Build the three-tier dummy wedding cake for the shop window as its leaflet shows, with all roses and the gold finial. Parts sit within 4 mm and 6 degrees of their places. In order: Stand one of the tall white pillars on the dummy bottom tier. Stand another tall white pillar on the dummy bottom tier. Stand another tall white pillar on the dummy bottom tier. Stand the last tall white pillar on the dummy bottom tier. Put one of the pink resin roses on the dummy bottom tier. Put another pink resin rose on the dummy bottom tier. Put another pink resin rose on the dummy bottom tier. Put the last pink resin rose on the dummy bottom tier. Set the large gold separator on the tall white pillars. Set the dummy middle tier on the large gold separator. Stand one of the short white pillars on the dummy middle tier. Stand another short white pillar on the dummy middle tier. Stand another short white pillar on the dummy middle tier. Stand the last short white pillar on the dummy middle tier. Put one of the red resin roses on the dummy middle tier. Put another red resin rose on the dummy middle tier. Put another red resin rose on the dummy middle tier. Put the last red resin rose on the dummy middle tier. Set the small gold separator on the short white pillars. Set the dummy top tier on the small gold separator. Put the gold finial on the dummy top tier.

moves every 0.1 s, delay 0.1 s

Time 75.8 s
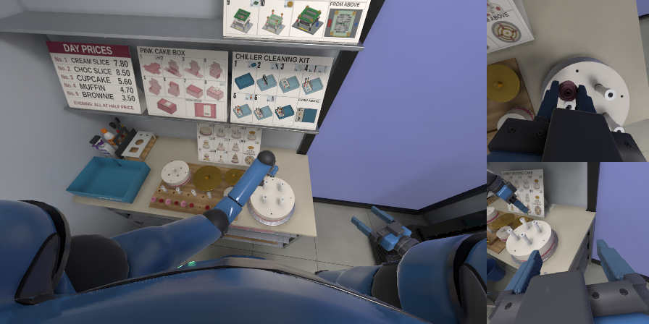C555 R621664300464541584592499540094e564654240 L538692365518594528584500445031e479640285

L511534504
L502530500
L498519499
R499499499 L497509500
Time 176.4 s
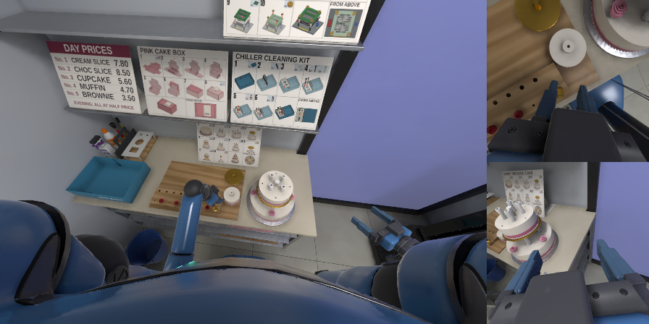C555 R621664300464541584592499540094e565654240 L467699330527594523566499425035e448654237

L460529496500507501500
L469533497500504501500
L479534499
L489526500
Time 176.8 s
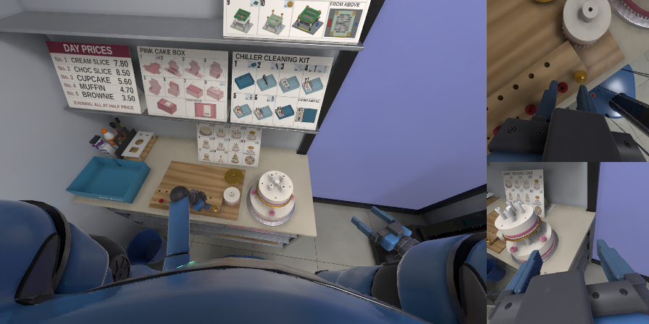C555 R621664300464541584592499540094e565654240 L452713328528594521560500420035e450654237

L496516500500500501500
L499508500
hold
hold
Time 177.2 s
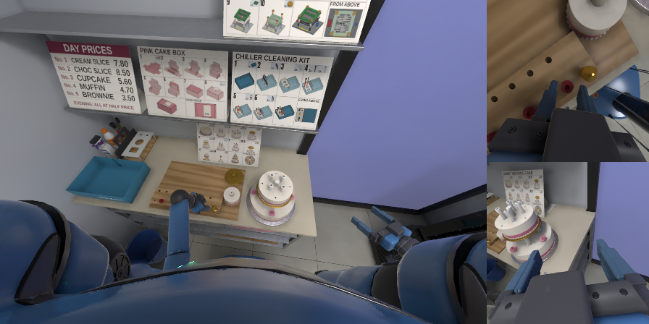C555 R621664300464541584592499540094e564654240 L450719328528594521559500420035e450654238

hold
L500507500
L501515500
L501518500
L500516500
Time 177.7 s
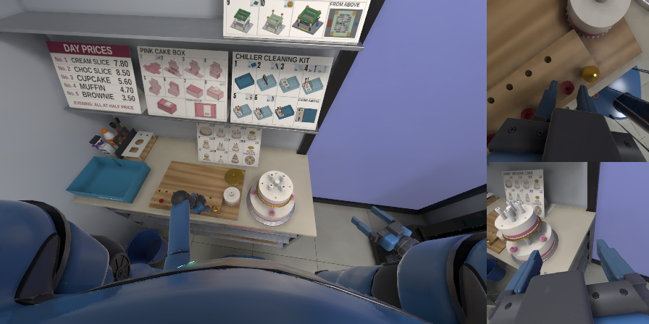C555 R621664300464541584592499540094e564654240 L450722328528594520560500420035e450654239

L499509500
hold
L500500500
L500500499500500500465
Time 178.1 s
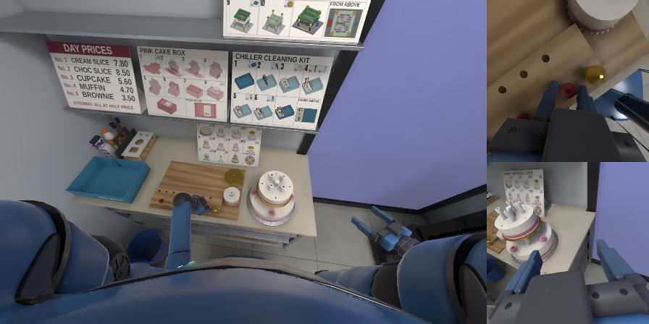C555 R621664300464541584592499540094e564654240 L450727328528594520560500420035e450654239

hold
hold
hold
hold
